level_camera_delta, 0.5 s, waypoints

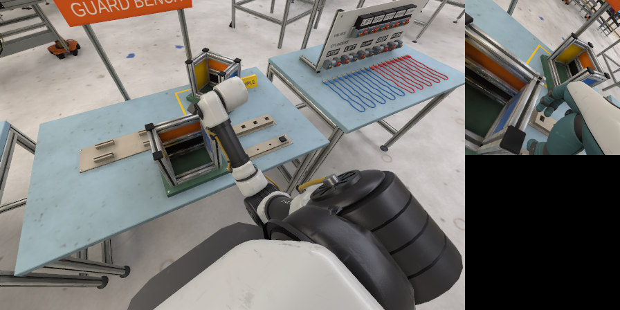R -58 499 491, 0 100 0, -41 0 91, 43, tips 15 17 124, 24 76 126, 6 76 125, -10 40 66, -21 39 60. Base. Head -35 55. Camera 766, 0 82 57, 100 0 0

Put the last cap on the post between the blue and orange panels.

R652595562500499500501t500500500i500500500m500500501r500500500l500500500 B500500500
